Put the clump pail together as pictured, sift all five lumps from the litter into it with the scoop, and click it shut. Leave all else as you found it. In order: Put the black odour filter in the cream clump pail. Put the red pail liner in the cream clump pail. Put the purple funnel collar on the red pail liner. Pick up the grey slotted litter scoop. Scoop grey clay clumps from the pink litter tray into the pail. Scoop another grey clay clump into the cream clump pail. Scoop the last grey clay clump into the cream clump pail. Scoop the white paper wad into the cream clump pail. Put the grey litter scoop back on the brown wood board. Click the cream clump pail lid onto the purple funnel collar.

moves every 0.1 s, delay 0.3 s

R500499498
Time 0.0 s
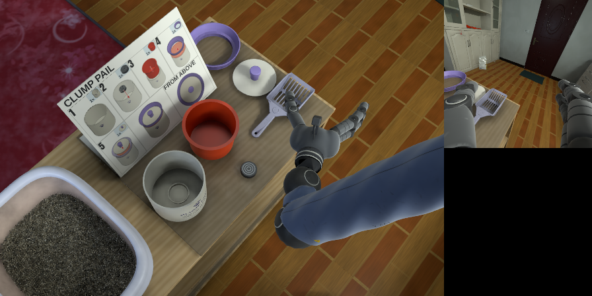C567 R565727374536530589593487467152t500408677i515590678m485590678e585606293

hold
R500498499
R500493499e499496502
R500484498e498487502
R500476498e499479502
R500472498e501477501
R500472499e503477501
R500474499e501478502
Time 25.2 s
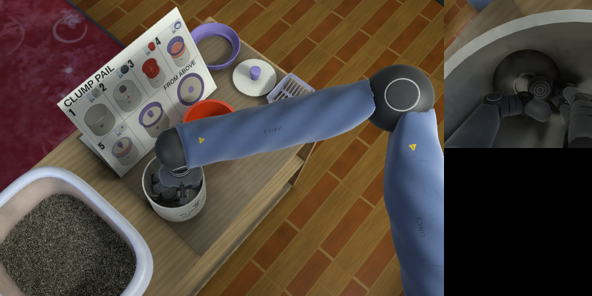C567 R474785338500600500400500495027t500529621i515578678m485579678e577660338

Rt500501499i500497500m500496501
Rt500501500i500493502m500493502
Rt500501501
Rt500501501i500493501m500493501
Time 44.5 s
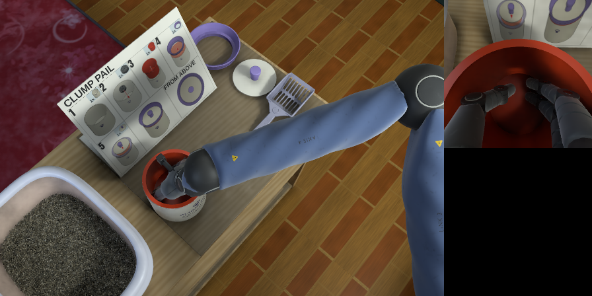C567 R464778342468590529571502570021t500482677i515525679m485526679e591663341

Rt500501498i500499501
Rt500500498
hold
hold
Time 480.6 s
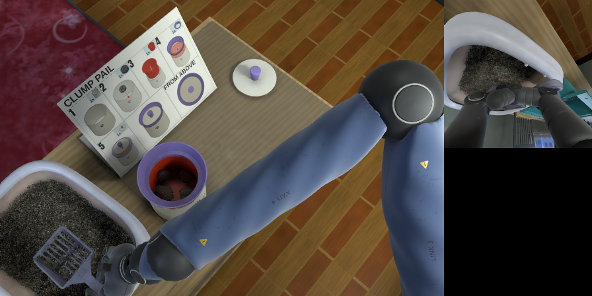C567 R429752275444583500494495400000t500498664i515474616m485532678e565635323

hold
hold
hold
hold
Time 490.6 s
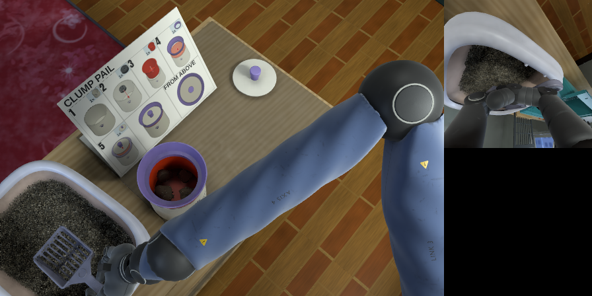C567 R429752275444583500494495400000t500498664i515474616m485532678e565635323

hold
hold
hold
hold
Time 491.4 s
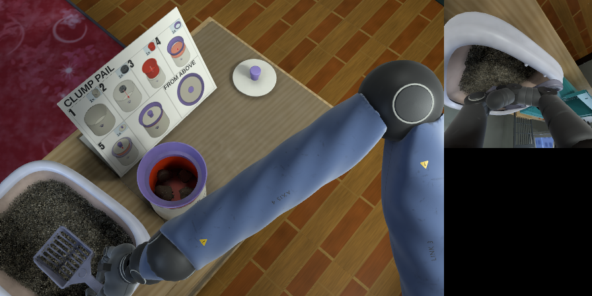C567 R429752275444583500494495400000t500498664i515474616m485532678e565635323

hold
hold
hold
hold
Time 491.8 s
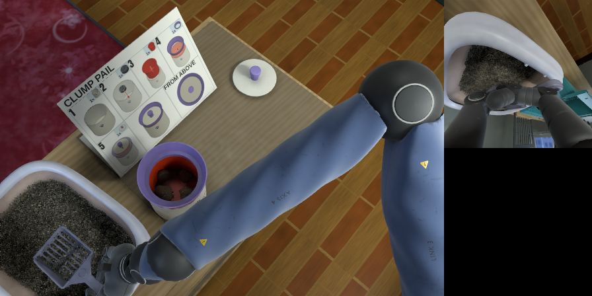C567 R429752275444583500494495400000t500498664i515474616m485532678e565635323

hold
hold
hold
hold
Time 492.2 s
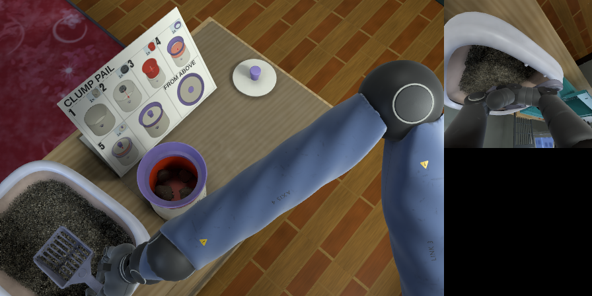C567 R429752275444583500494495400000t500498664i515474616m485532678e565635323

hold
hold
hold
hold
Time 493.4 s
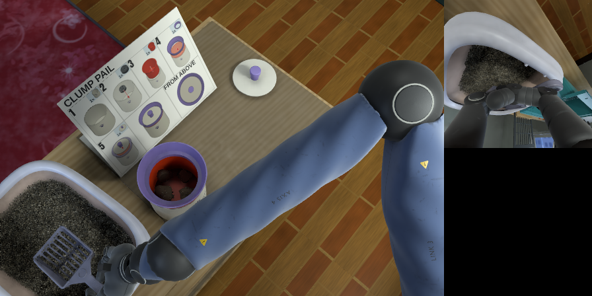C567 R429752275444583500494495400000t500498664i515474616m485532678e565635323

hold
R500494499496500494500
R500488499491500488500
R500484499489500485500
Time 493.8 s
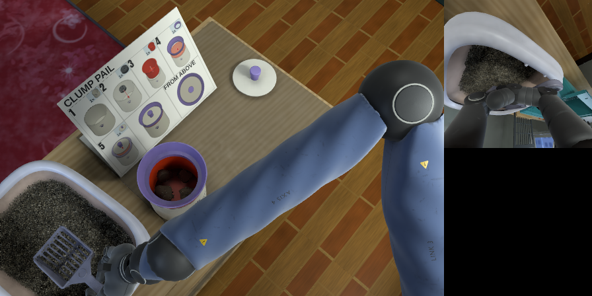C567 R429752275444583500494495400000t500498664i515474616m485532678e565635323

R501485499489500484500
R501486499489500484500e487497493
R501486499489499484500e485498493
R501485499489499484500e482500493
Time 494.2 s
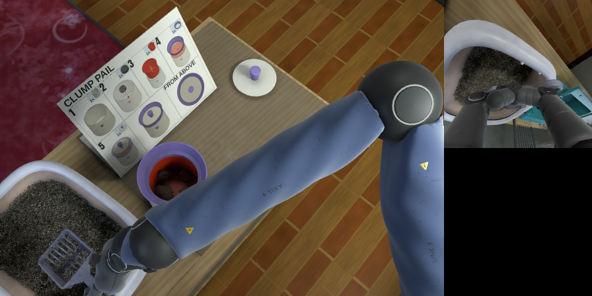C567 R430747275461591487491483402000t500498664i515474616m485532678e563633321

R501486499488500484500e479502493
R501486499488500484500
R501487499489499484500
R501487499489499484500
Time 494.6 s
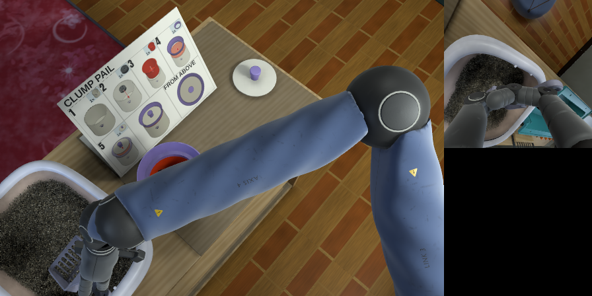C567 R431742275481594472486469406000t500498664i515474616m485532678e556633318

R500488499489500484500
R500489499489500484500
R500491499490500485500
R500496499491499486500
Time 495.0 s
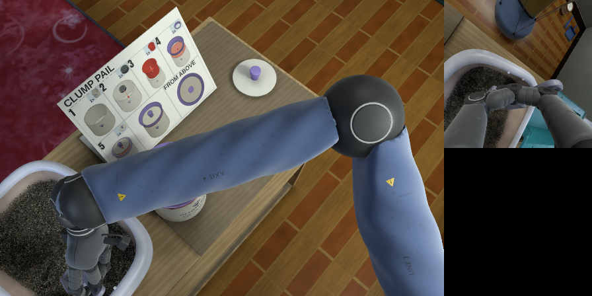C567 R432737275499591458480459411000t500498664i515474616m485532678e549633315

R499501500492499488500
R497513500494500492500
R496524502
R495529504
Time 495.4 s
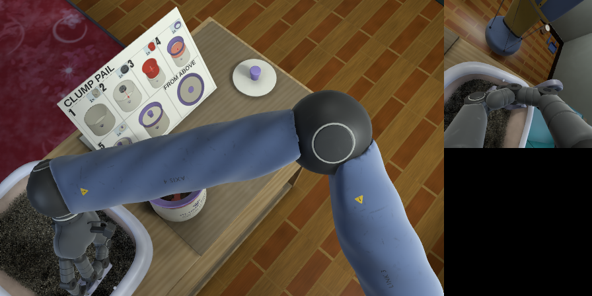C567 R432735275518581444470451418000t500498664i515474616m485532678e534633307

R494528503501500501500
R494526502502500503500
R494524502503500504500
R493521504505500506500e502510508
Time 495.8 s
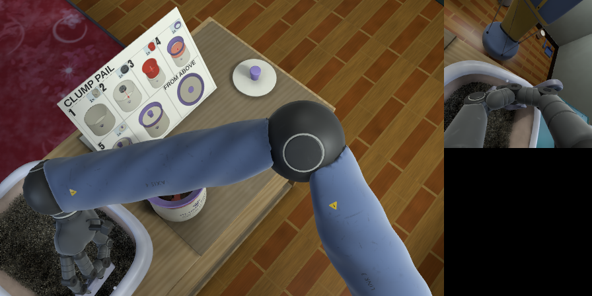C567 R431744276520579442468449420000t500498664i515474616m485532678e529639308

R493520504507500508500
R492517505509501512500i500501504
R491515506511501515500i500502507
R490514507512501517500i500504509
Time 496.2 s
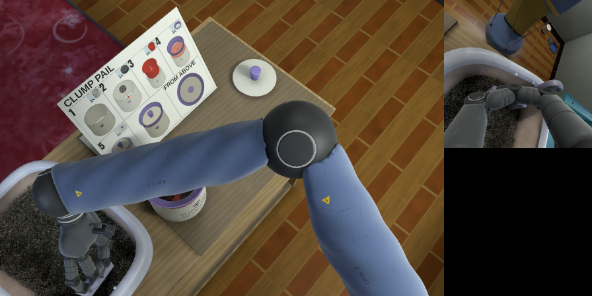C567 R427756278514584447472452417000t500498664i515474616m485532678e529645312

R489515507512501517500i500505510
R489515506512501517500
R491514504512501516500i500504503e519501511
R496513502513501517500
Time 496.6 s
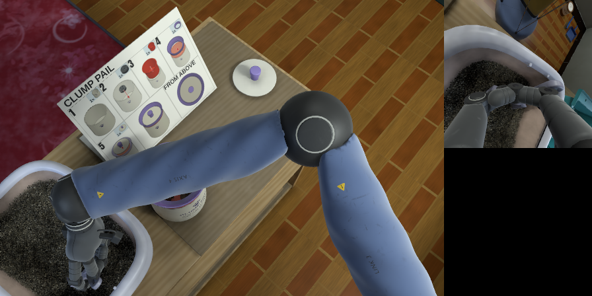C567 R424762281498591459480459411000t500499664i515475621m485533678e535647317

R499511500513500517500
R499509500512500517500
R496507502511501516500
R490504506511501515500e511504507
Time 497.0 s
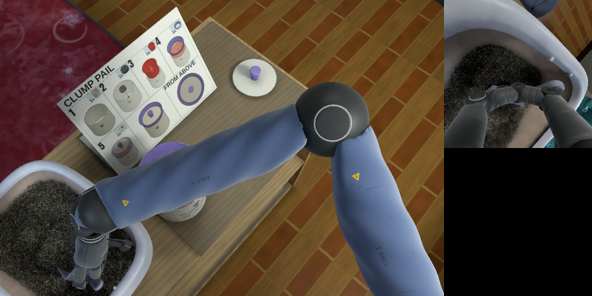C567 R421769284478594474488471405000t500499664i515477623m485533679e543647321

R485502510510500514500e505504504
R481499513510500514500e503505504
R480497514510500514500i500496494e502507505
R480493514510500513500i500495491e502507505
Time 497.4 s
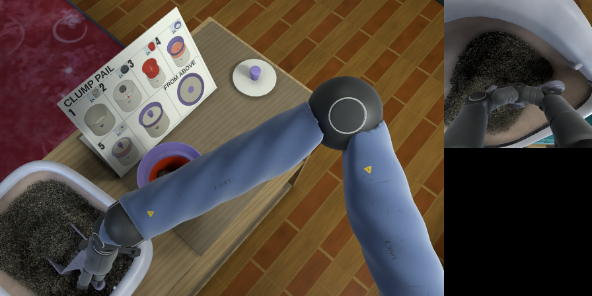C567 R417773286459591489492484402000t500499664i515478623m485533679e549648325

R481489513509501513500e503506504
R483483511508501513500i500495491e505503503
R486478507508500511500i500497495m500485496
R490472502506500508500i500498498
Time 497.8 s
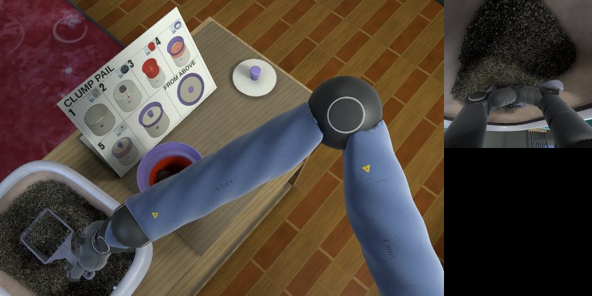C567 R408771293444583500494496400000t500498664i515474618m485533678e549649326

R493471498504500505500
R496480498502500503500
R499492499501500502500
hold
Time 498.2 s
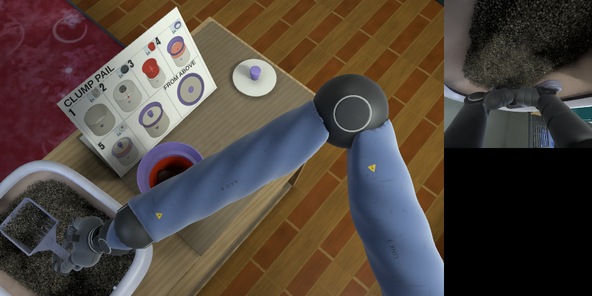C567 R403762296434575508494505400000t500497665i515472616m485532678e551648325

hold
hold
hold
R499498497
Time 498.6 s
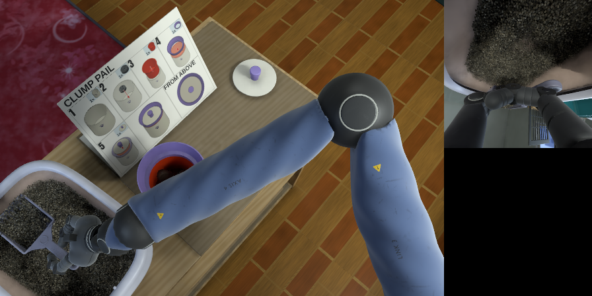C567 R402759296432573509494506400000t500497665i515472616m485532678e552646325

R494499490e491499496
R492499488
R506499506500500500500
R521498524499500499500
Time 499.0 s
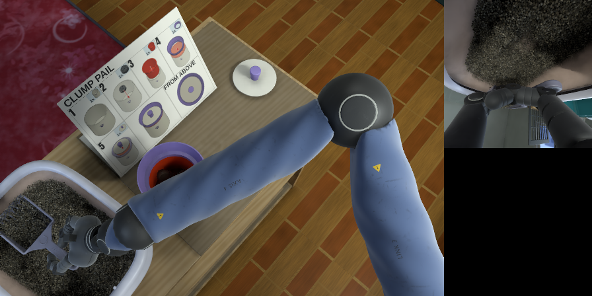C567 R401759295432573508494506400000t500497665i515472616m485532678e551646324

R507498502498500497500e502500501
R485499470497500495500e470495485
R497501488496500493500e490497494
R526500526495500493500e528502512
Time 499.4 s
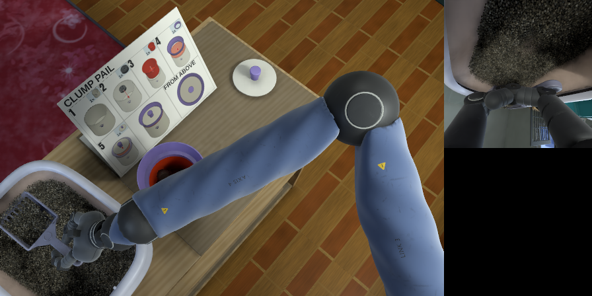C567 R405758298434575507494504400000t500497665i515472616m485532678e554646326

R515497510494500494500e510501505
R484498469495500495500i500503504e467500486
R491501484498500496500i500505507e484501494
R520500526i500505507e526504513
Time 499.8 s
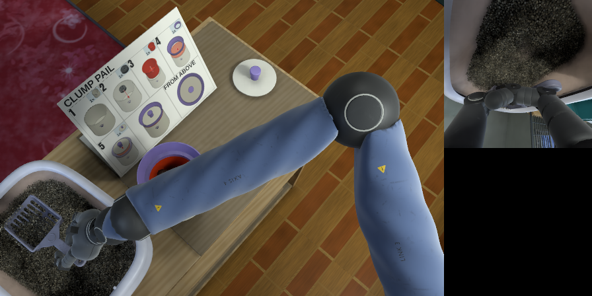C567 R408759298441581501494497400000t500497665i515472616m485532678e555644325

R511497512500500500500i500506507e512504507
R481497470i500503504e470502488
R490500486i500500501e486502495
R520499529e529504514
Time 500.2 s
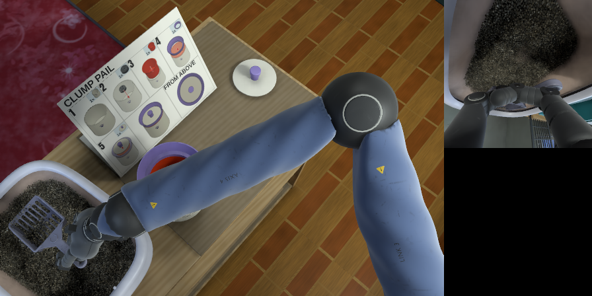C567 R409759299444583500493496400000t500498664i515477622m485532678e554644324

R515498518e518505510
R486498476e477502492
R480500472e474500490
R497499498e500502501
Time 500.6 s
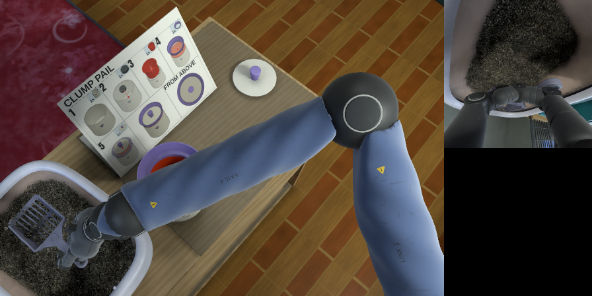C567 R409759299444583500494495400000t500498664i515477623m485532678e555644325

R510498512
hold
hold
Ri500497494
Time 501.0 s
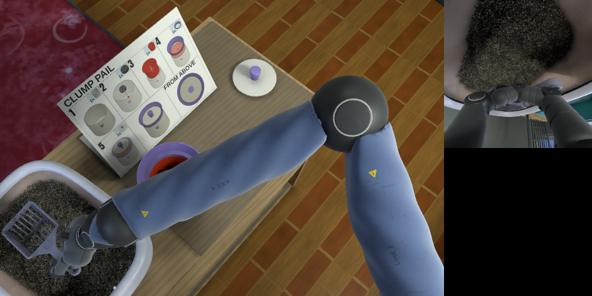C567 R406760294444583500494496400000t500498664i515477623m485532678e551644323

Ri500495491
Ri500495490
Ri500496492
Ri500499500
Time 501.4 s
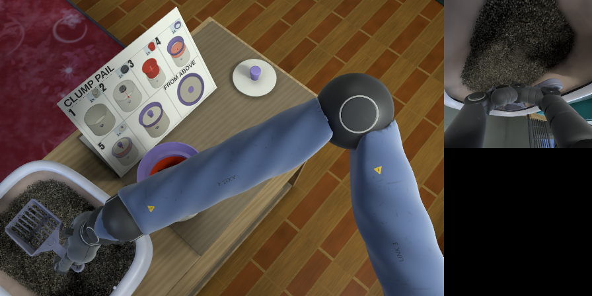C567 R406760295444583500494496400000t500498664i515475619m485532678e551644323

Ri500501503
hold
hold
hold
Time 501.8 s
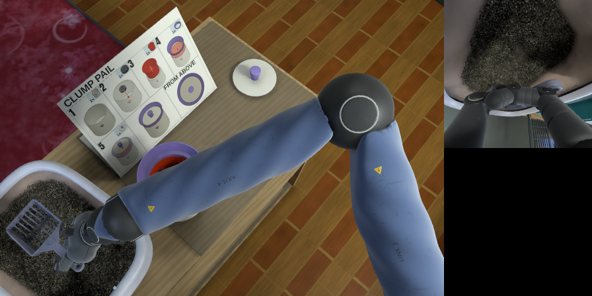C567 R406759295444583500494495400000t500498664i515473617m485532678e551644323

hold
hold
hold
hold
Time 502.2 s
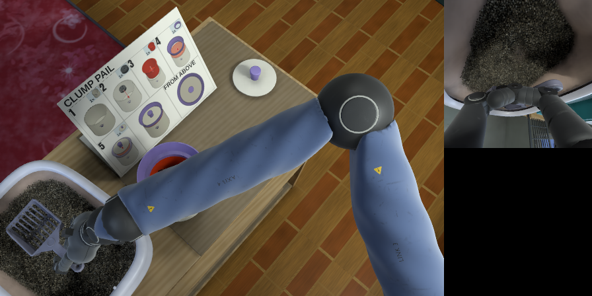C567 R406759295444583500494495400000t500498664i515474618m485532678e551644323

hold
hold
hold
hold
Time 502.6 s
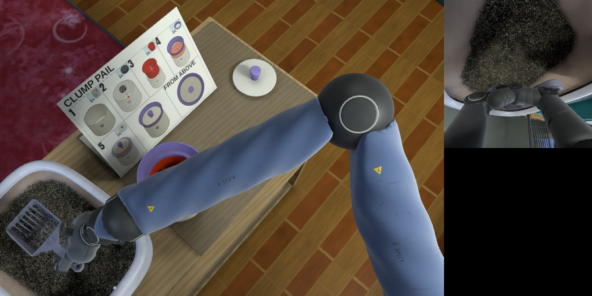C567 R406759295444583500494495400000t500498664i515474618m485532678e551644323

hold
hold
hold
hold
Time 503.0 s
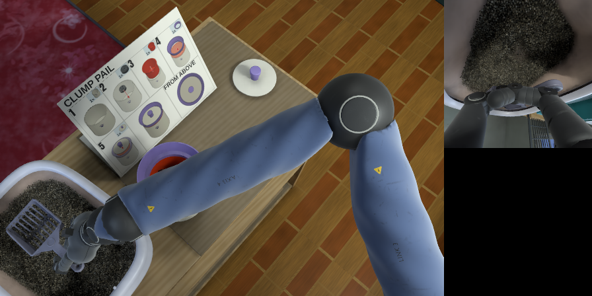C567 R406759295444583500494495400000t500498664i515474618m485532678e551644323

hold
hold
hold
hold
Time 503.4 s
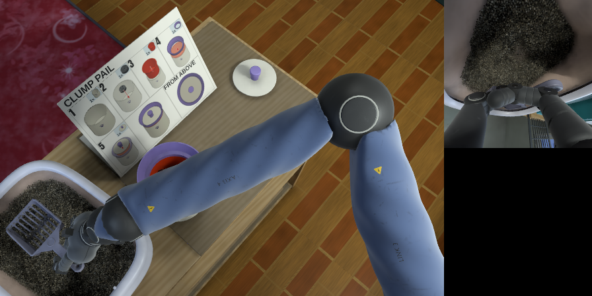C567 R406759295444583500494495400000t500498664i515474618m485532678e551644323

hold
hold
hold
hold
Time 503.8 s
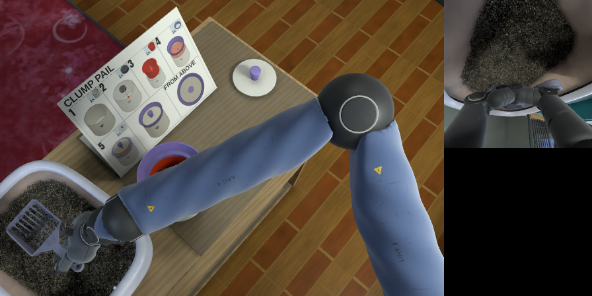C567 R406759295444583500494495400000t500498664i515474618m485532678e551644323

hold
hold
hold
hold
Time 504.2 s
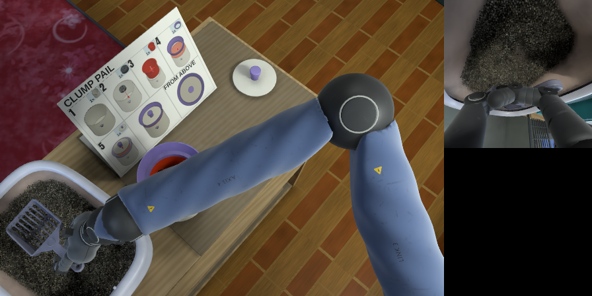C567 R406759295444583500494495400000t500498664i515474618m485532678e551644323

hold
hold
hold
hold
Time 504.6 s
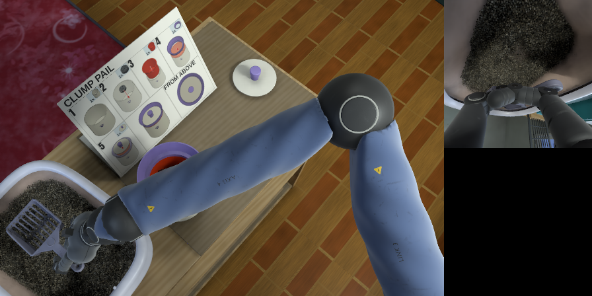C567 R406759295444583500494495400000t500498664i515474618m485532678e551644323

hold
hold
hold
hold
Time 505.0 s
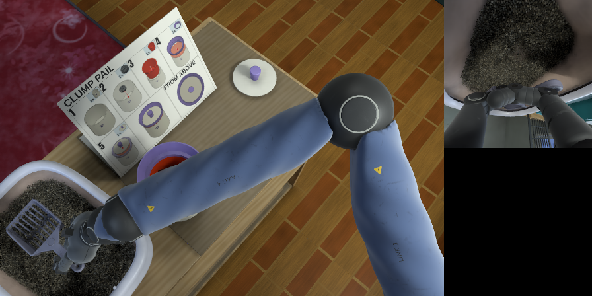C567 R406759295444583500494495400000t500498664i515474618m485532678e551644323

hold
hold
hold
hold
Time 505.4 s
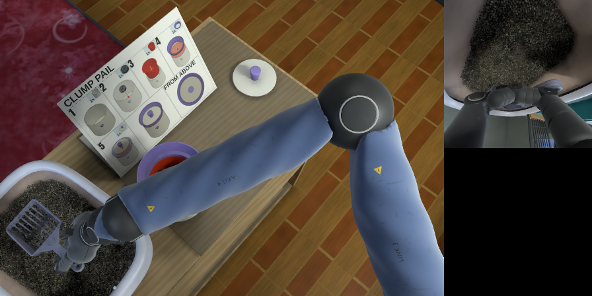C567 R406759295444583500494495400000t500498664i515474618m485532678e551644323

hold
hold
hold
hold
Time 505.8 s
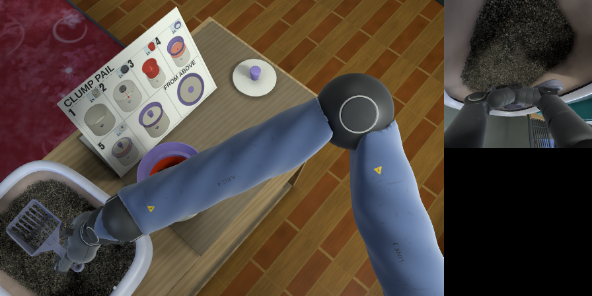C567 R406759295444583500494495400000t500498664i515474618m485532678e551644323

hold
hold
hold
hold
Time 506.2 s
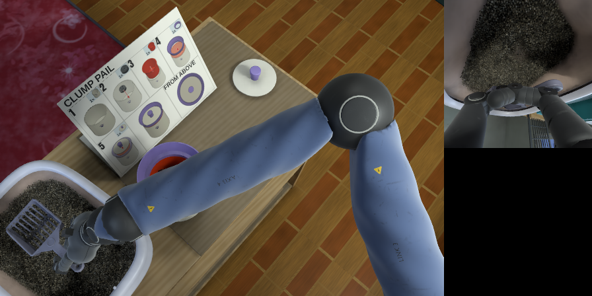C567 R406759295444583500494495400000t500498664i515474618m485532678e551644323

hold
hold
hold
hold
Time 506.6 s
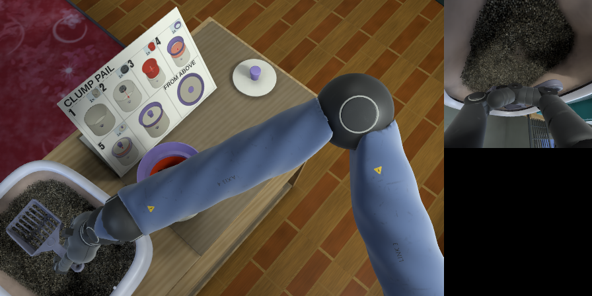C567 R406759295444583500494495400000t500498664i515474618m485532678e551644323

hold
hold
hold
hold
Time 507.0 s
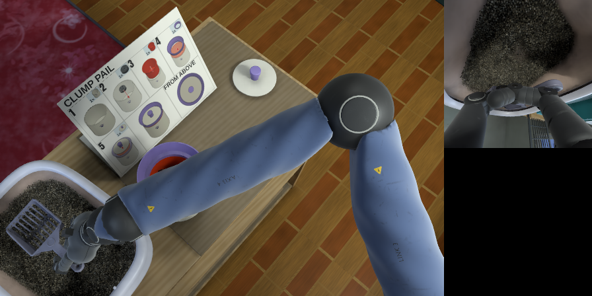C567 R406759295444583500494495400000t500498664i515474618m485532678e551644323

hold
hold
hold
hold
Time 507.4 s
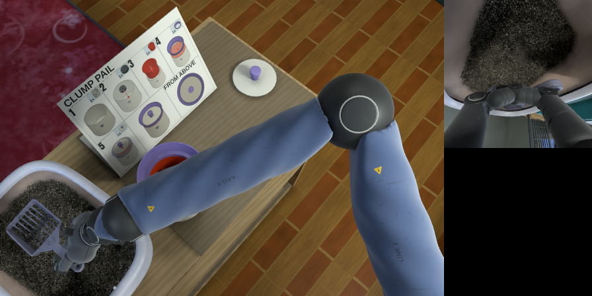C567 R406759295444583500494495400000t500498664i515474618m485532678e551644323

hold
hold
hold
hold
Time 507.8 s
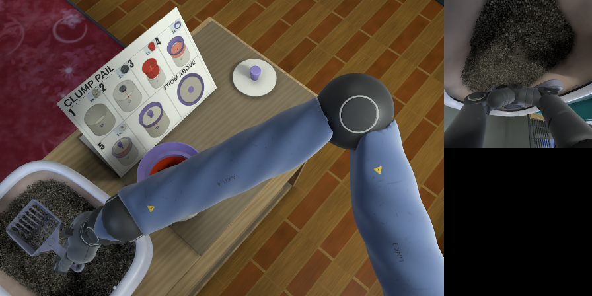C567 R406759295444583500494495400000t500498664i515474618m485532678e551644323

hold
hold
hold
hold
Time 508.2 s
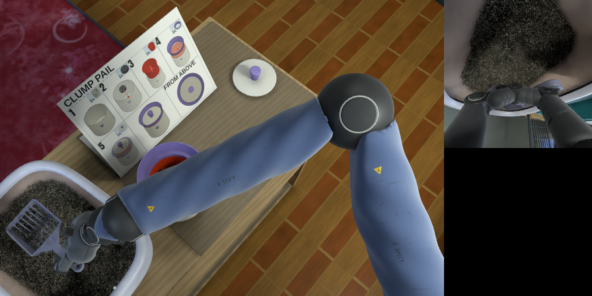C567 R406759295444583500494495400000t500498664i515474618m485532678e551644323

hold
hold
hold
hold
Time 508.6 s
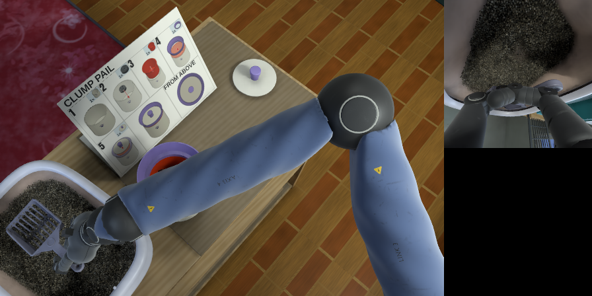C567 R406759295444583500494495400000t500498664i515474618m485532678e551644323

hold
hold
hold
hold
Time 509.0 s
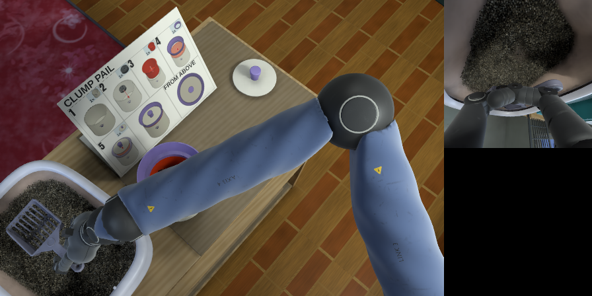C567 R406759295444583500494495400000t500498664i515474618m485532678e551644323

hold
hold
hold
hold
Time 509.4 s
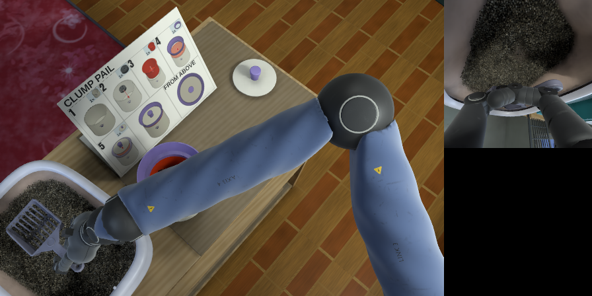C567 R406759295444583500494495400000t500498664i515474618m485532678e551644323

hold
hold
hold
hold
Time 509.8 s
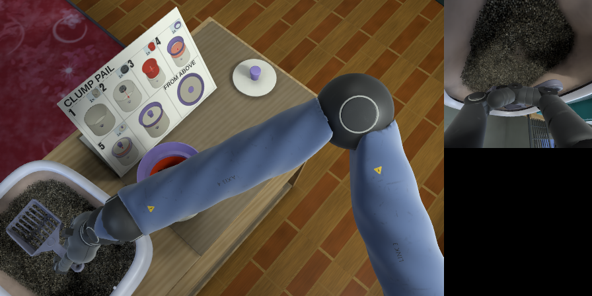C567 R406759295444583500494495400000t500498664i515474618m485532678e551644323

hold
hold
hold
hold
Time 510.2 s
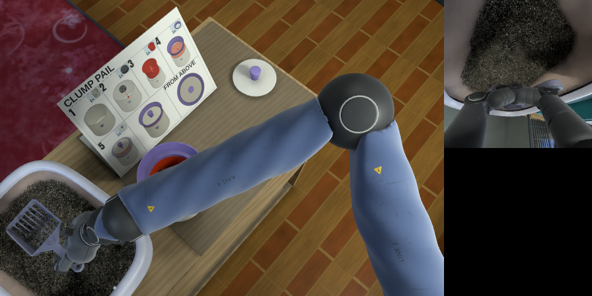C567 R406759295444583500494495400000t500498664i515474618m485532678e551644323

hold
hold
hold
hold
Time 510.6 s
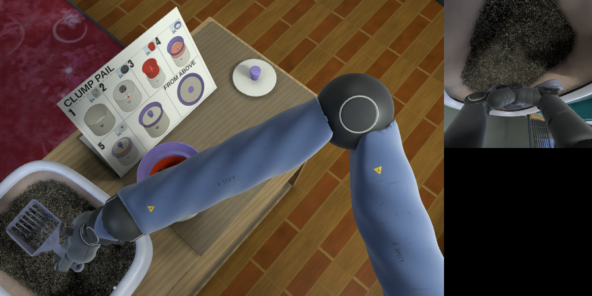C567 R406759295444583500494495400000t500498664i515474618m485532678e551644323

hold
hold
hold
hold
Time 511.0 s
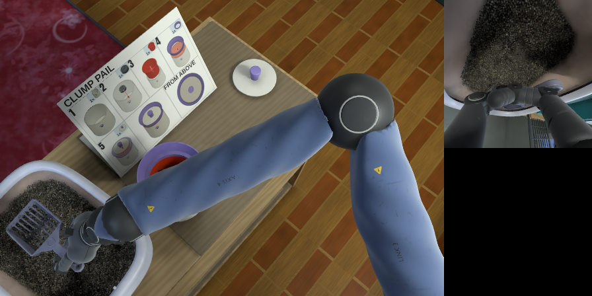C567 R406759295444583500494495400000t500498664i515474618m485532678e551644323

hold
R504492493495500494500
R508485488490499488500
R510481485488499485500
